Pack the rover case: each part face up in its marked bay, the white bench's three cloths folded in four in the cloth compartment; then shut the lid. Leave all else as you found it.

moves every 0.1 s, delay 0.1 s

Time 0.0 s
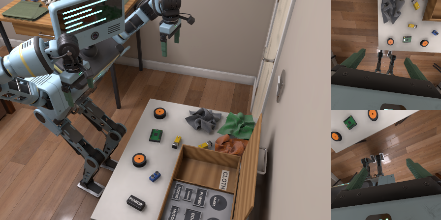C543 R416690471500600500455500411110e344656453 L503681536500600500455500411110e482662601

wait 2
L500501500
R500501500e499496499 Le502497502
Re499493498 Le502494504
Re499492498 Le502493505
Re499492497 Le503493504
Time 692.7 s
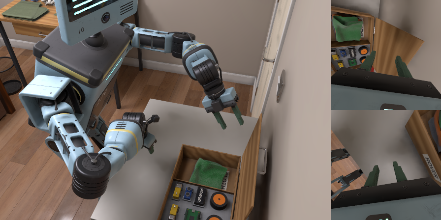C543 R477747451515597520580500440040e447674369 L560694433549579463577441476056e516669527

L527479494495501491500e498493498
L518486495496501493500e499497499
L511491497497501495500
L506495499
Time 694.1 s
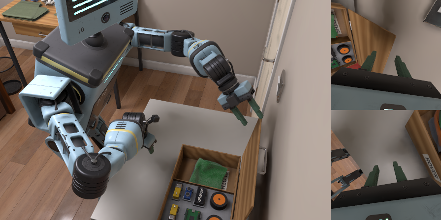C543 R477747451515597520580500440040e447674369 L573688430558569456568430479053e515668524

L511514497499500500500
L511513497
L510511497
L507508498
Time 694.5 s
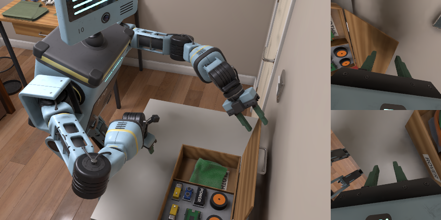C543 R477747451515597520580500440040e447674369 L577694428558568455568430480053e513671521

L504505498
hold
hold
L500500501
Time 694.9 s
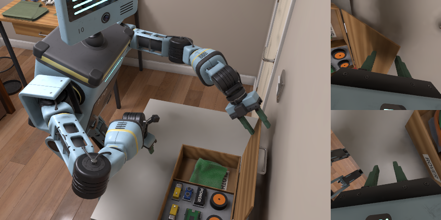C543 R477747451515597520580500440040e447674369 L579696428558568455568430480053e513671520

hold
hold
hold
L499500500500500499491
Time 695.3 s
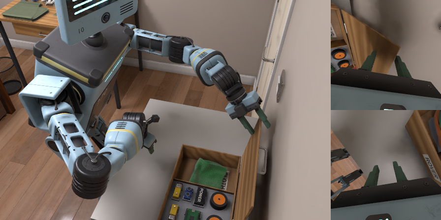C543 R477747451515597520580500440040e447674369 L579696428558568455568430480053e513672520

L498499500
L496499501
L493499502500500500493
L491499502
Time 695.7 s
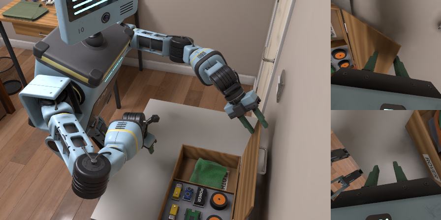C543 R477747451515597520580500440040e447674369 L577695428558568455567429480039e514672522

L490500503
L488500503
L487500504501500500493e504497509
L485500504
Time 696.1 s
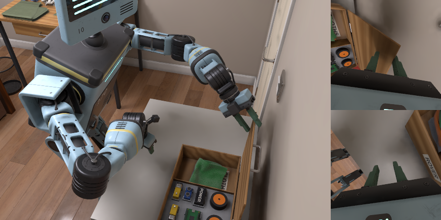C543 R477747451515597520580500440040e446673369 L572695430559568456567429480032e516672526

L484502505500500501497
L483503505
L483504505500500500493
L482504505500500500496
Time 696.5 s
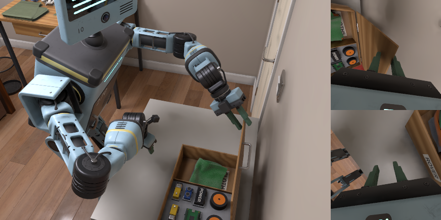C543 R477747451515597520580500440040e446673369 L565695432558568455567429480027e518672530

L482505505500500500497
L483506505e503501508
L484504504
L489503503
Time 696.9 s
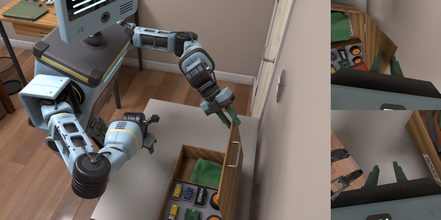C543 R477747451515597520580500440040e446673369 L556697435559568455567429480024e519674535

hold
hold
R500500499500500500492 L500500500500500500497
R499497495499499500500 L499501500
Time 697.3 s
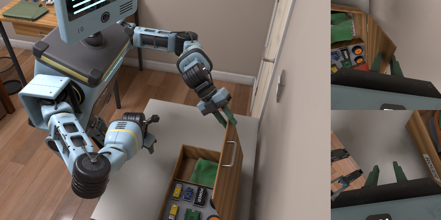C543 R477747451515597520580500440040e446673369 L555698435558568456567429480022e520674535

R498492488499498501500 L497501501
R497486478498497501500 L494502502
R496481470496496501500 L492502502e500508501
R495478465495495502500 L491503502e500511501
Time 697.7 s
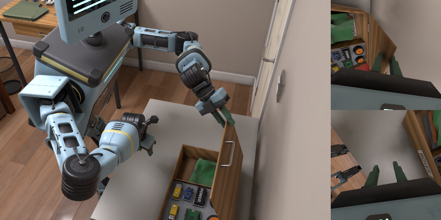C543 R476743444514597518582499443040e441671366 L553698436559568456567429480021e520674536

R495477463495494503500 L491504503500500501500e500510501
R498475466495494503500 L491504503e500511501
R502472470495494502500 L490503503500500500496e500511501
R508469475495494502500 L489505503e500511501
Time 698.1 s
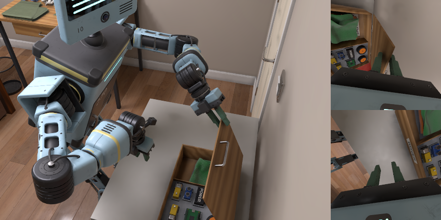C543 R475730427508599512588498452032e423664360 L548700437558568455568429480017e520681536

R513466481495494502500 L489506503e499511501
R516463485495494502497 L489507503e499513501
R518463486496495503500 L489507504e499514501
R519465487497495503500 L489508504e498517500
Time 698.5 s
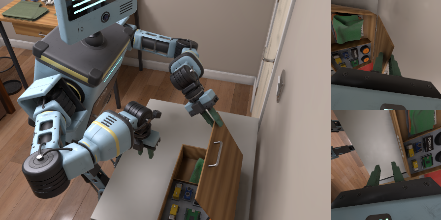C543 R481714420504600506592499460029e424657362 L543703439558568455568429480017e519686537

R520467488497495502500 L489507503500500500497e496519498
R523473490497496502500 L489509503e495522497
R526478492498496502500 L489509503e494523497
R528481493498497502500 L489510503e493523497
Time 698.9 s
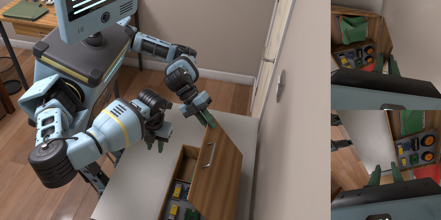C543 R491701415500600503594501467029e430652365 L538706440558568455568429480014e517696536

R529482493499497502500 L489510503e492522497
R528485493499497502500 L489510503e491522497
R527489493499498502500 L489510503e490523497
R526496494 L490511503e489523497
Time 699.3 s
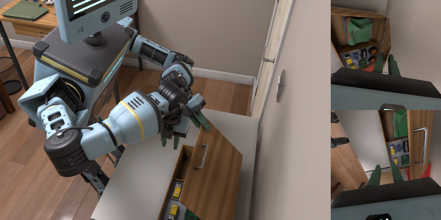C543 R503694412496600502595504471029e440648371 L533711442558568455568429480014e513706535

R524504494500499501500 L490511502500500499500e489522498
R523509494500499502500 L491511502500500498500e491518500
R522511494500500502500 L491511502e492517501
R521511495500500501500 L492511503499500499500e491517501
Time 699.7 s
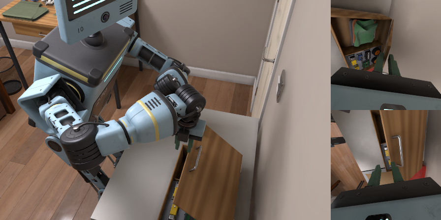C543 R513697409493600502596507471029e448649375 L529716443559567455566428480014e509714535

R519510495500500501500 L492510503499500499500e491516501
R514507496500500501500 L494507502e492512500
R509505497 L496505501500500499500e493510498
Le493508497
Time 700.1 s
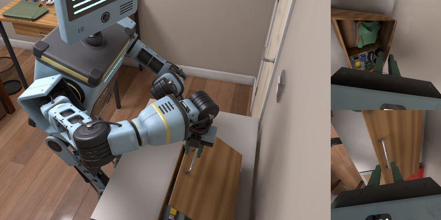C543 R520700408492600502596509472029e453650378 L526719444560566455565427480014e506720535

R501501500 L499501500
R501500500
hold
hold
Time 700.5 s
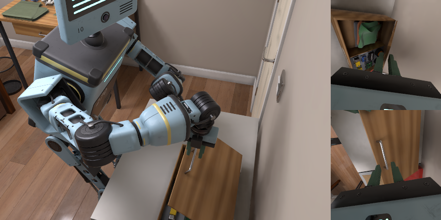C543 R520701408492600502596508472029e453651378 L526719444560566454565427480014e504721535

hold
R499502500500500500495
R499506501
R500511502
R500514502
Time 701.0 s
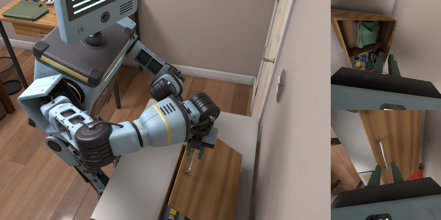C543 R520703408492600502596508472029e453652378 L526719444560566454565427480014e505721535

R499516502501501500500
R499517503
R499517503
R499515502
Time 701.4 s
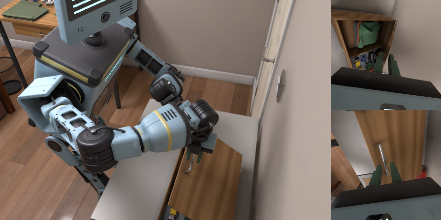C543 R520711409492600503595509471024e453655377 L526719444560566454565427480014e505721535

R499512502
R500507501
R500503501
R500501500
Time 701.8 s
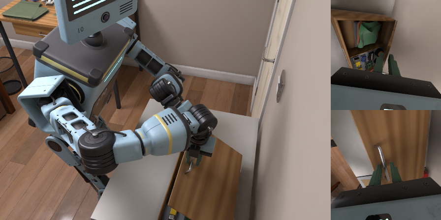C543 R520714410492600503595509471024e454657376 L526719444560566454565427480014e505721535

Re500496501
R500500500500500501495
hold
R500500500500500500495
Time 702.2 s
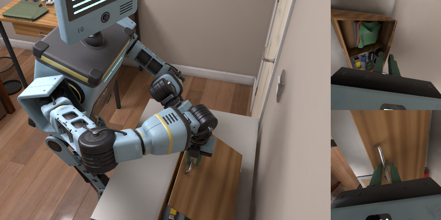C543 R520714410491600503595509471019e454656377 L526719444560566454565427480014e505721535

R500500500500500500495
R500500500500500500495
R501500500500500500495
hold
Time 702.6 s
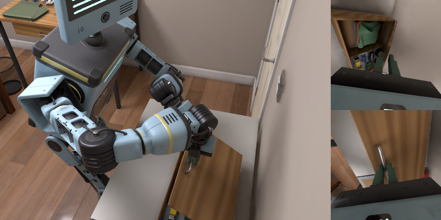C543 R520714410491600503595509471009e454656377 L526719444560566454565427480014e505721535

R501500500500500500497
hold
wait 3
L498499500500500500526
L496496501
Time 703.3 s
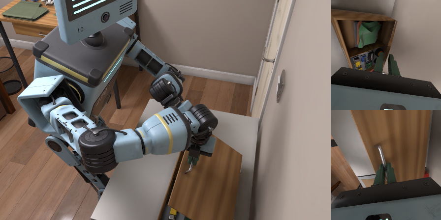C543 R519714410491600503595510471008e454656377 L526719444560566455565427480014e504721534

L493493502
L490490503
L488488505
L487488507501500500530
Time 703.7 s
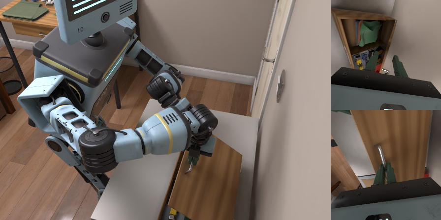C543 R519714410491600503595510471008e454656377 L522715445560566454565427480040e504721533

L487490511503501501500
L487491517504502501500
L487492524505503500500
L488494528506504501540
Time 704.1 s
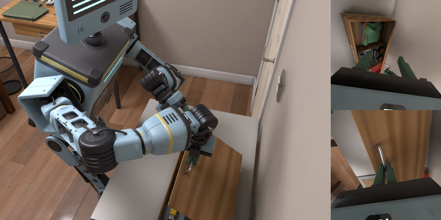C543 R519714410491600503595510471008e454656377 L516711451559568456565428476070e505720534

L491498530507505501500e509495517
L494502531509507501500e517487526
L497506532510509502500e517487531
L500508532510511503500e512493532
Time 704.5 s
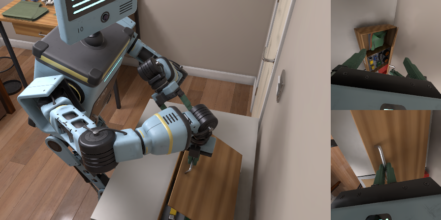C543 R519714410491600503595510471008e454656377 L512710465554573459562432461110e511716544

L501509532510511502500e510494534
L501509531510511502500e512486537
L501508530510511502500e513478540
L500507528509510502500e511476538
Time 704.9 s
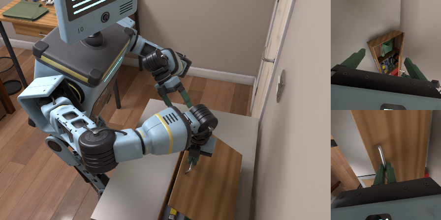C543 R519714410491600503595510471008e454656377 L512714479545581462556441442110e516710560

L500506521506507502500e507481529
L500504512504504501500e504487518
L501502506e503490509
Le503492505
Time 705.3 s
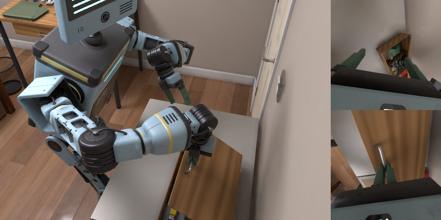C543 R519714410491600503595510471008e454656377 L512716487540584465551447432110e518704569

hold
hold
hold
hold
R500502500500500498500
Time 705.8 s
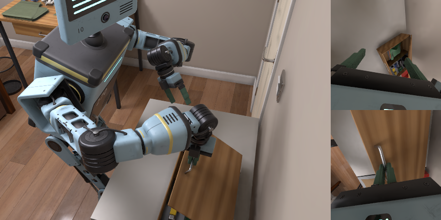C543 R519714410491600503595510471008e454656377 L512716487540585465551448432110e519703570

R498504501499500497500
R495508501499500495500
R494510502498500493500
R492513502498500492500
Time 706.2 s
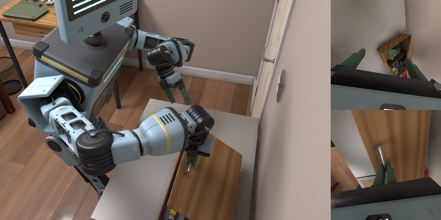C543 R518717410496600502595504471008e450657374 L512716487540585465551447432110e519703570

R491515503498500491500
R490518503497500491500
R490519503497500490500
R491519503497499490500
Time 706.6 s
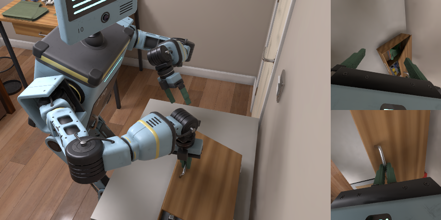C543 R514724411511599497595489471008e444660369 L512716487540585465551447432110e519703570

R491520503497499490500e487504492
R492519503497500490500e489506493
R493518503498500491500e490509493
R493517503498499492500e493510495
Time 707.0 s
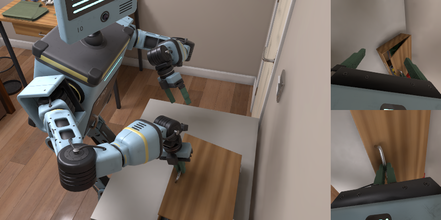C543 R510733412527596492592472472008e439663366 L512716487540585465551447432110e518703570

R494514502498499492500e493507496
R495513502498500494500e495508496
R495512502498500495500e498508498
R495511502499500496500
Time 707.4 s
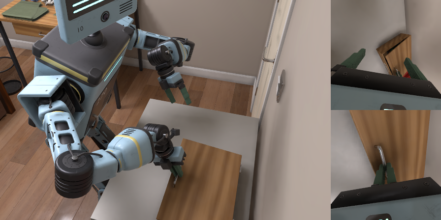C543 R509740413538592489588460473008e437667365 L513716487540585465551448432110e519703570

R496507502499499496500 L500499500500501500500
R496505502
R496503502500500499500 L499500501
R496501502500500500500
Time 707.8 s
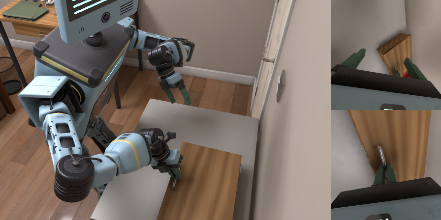C543 R508743413544589487585455474008e437669364 L513716487540585465551448431110e519703570

hold
hold
R497500502
R497501502
R498502501
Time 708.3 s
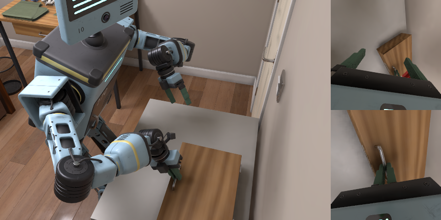C543 R508744413544589487585454474008e437670364 L513716487540585465551448431110e519703570

R499502501
R499502501
R500502501
R500502501
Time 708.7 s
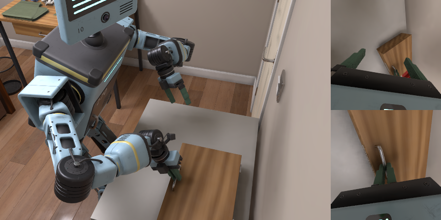C543 R508744413544589487585454474008e437670364 L512716487540585465551448431110e519703570

R500500500500500500500
hold
hold
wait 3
R501500501500500501514
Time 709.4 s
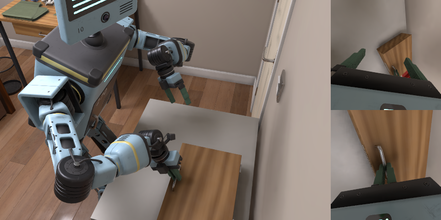C543 R508744413544589487585454474008e437670364 L512716487540585465551448431110e519703570

hold
hold
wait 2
R499499500
R499498500500500500508
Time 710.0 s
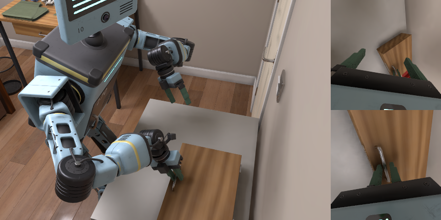C543 R508744413543589487585455474022e437670364 L512716487540585465551448431110e519703570

R498495500
R496492501
R494488502
R492485502500500500540
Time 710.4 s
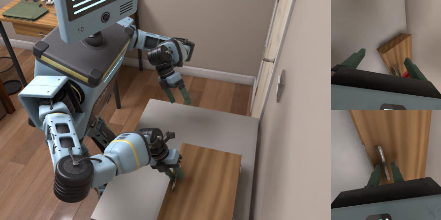C543 R507742414543589487585455474030e436669364 L512716487540585465551448431110e519703570

R490482503500500501540
R487480504501500502540
R482476504501501504540
R478473505501501505539
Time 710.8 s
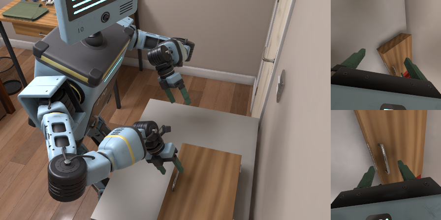C543 R501733415542590488586457473079e431665363 L512716487540585465551448431110e519703570

R478473506502501506500e489484498
R479474505502501506500
R483479504501501504500
R488486503501501503500
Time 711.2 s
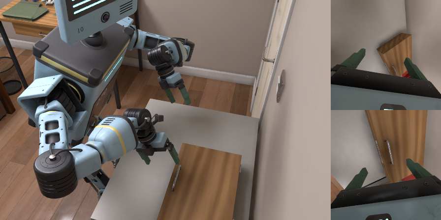C543 R493723417535593490589464471110e427660362 L512716487540585465551448431110e519703570

R494493501
R498497501
hold
hold
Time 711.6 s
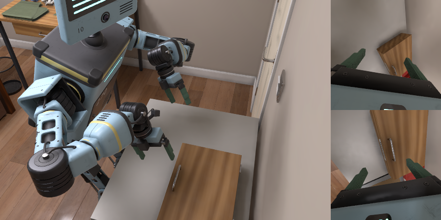C543 R489719418532594490589466470110e426659362 L512716487540585465551448431110e519703570

hold
hold
hold
hold
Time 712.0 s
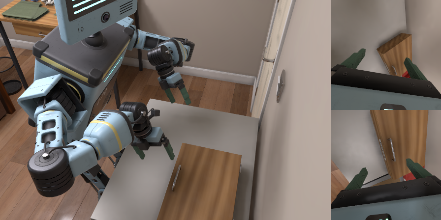C543 R489719418532594490589466470110e426659362 L512716487540585465551448431110e519703570

hold
hold
hold
hold
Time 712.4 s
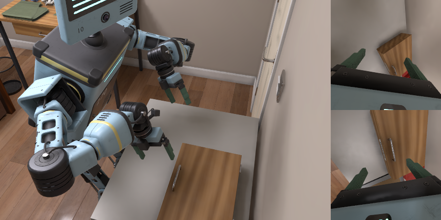C543 R489719418532594490589466470110e426659362 L512716487540585465551448431110e519703570

done
